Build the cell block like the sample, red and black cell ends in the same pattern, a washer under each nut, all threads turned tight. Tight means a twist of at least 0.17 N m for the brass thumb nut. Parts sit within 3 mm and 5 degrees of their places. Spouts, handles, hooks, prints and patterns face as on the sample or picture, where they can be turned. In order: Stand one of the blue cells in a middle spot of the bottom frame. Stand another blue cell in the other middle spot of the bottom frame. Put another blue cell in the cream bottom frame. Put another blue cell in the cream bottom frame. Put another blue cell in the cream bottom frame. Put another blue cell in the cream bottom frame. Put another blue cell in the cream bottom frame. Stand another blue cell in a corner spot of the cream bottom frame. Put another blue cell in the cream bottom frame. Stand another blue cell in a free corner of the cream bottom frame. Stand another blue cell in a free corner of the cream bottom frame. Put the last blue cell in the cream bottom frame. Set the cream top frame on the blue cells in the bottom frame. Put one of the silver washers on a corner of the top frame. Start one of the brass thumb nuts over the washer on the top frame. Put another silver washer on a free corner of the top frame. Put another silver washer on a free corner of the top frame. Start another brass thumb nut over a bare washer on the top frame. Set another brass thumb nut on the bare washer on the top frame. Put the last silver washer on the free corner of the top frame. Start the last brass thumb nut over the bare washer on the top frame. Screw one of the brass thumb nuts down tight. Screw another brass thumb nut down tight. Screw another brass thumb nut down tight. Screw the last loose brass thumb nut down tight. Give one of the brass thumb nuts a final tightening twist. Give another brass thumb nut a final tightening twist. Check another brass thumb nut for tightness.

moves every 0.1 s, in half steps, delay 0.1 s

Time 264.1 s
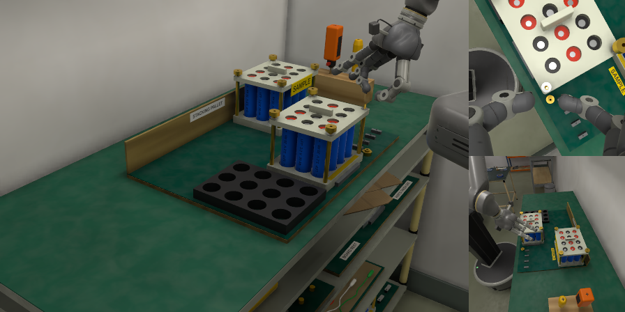C527 R582610549461591488462496592031t500472658i530621660m500526660r470625657e577477495

Rt500500499
Ri500501499
hold
hold
R500490500501512498500m500499500
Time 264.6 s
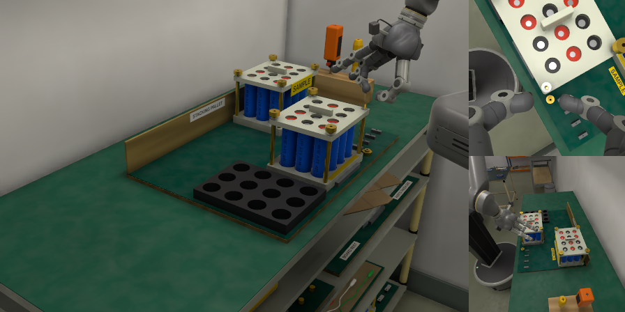C527 R582610549461591488462496592032t500471658i530625656m500527660r470625657e577477495

R502482501501526494500t500502500i500497502m500496499r500499501
R502482501503544488500t500500501i500499500m500499500r500500499
R503486502503562483500t500502500i500498501m500497499r500499501e460498427
R502490504501572482500t500501500i500502499m500501500r500501499e440514420
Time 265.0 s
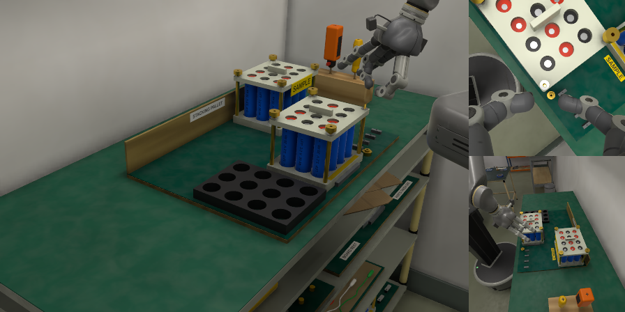C527 R583606549465594498486497599029t500472658i530623658m500524660r470623659e573474484

R502494504498576480500r500504496e424534420
R501496505496578479500m500501501r500503497
R500498507493578480500
R499498509490578482500r500503497
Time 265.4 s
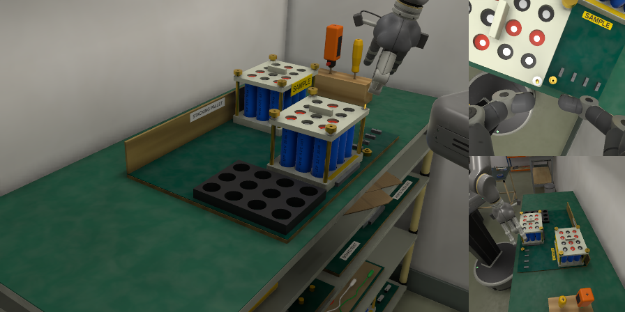C527 R584605550481598511536497593029t500473658i530625657m500525660r470623659e560481471

R504500509487578483500e428588476
R504504509485578486500e441586497
R503506511483578490500e455576520
R505510512482576491500
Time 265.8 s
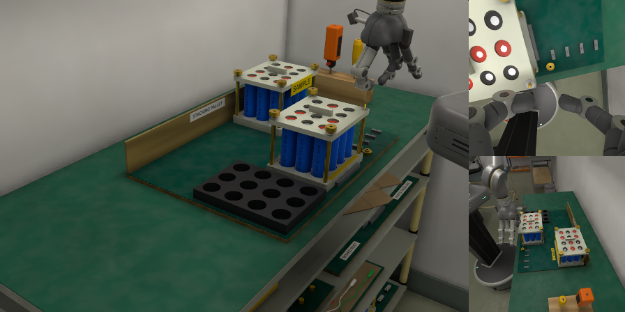C527 R585605552501600506586496551029t500473658i530624658m500525660r470622659e543503467

R507516511480576495500
R507526511480578498500
R507538511479578499500
R508562510482570503500e501562577
